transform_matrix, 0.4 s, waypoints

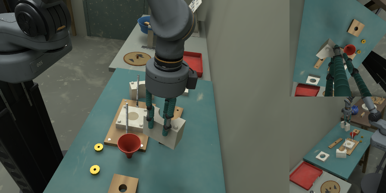R 564 -63 199, 1 -1 -100, -30 -95 0, 38. Base. Camera 612 -463 628, -19 75 -63, 96 28 5
matrix: 0.954 -0.301 0.014 0.564 -0.301 -0.954 -0.007 -0.063 0.015 0.003 -1.000 0.199; gripper: 0.038
base: 0.000 0.000 0.000

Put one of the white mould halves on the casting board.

matrix: 0.995 -0.095 0.006 0.474 -0.095 -0.995 -0.006 0.010 0.007 0.005 -1.000 0.289; gripper: 0.029
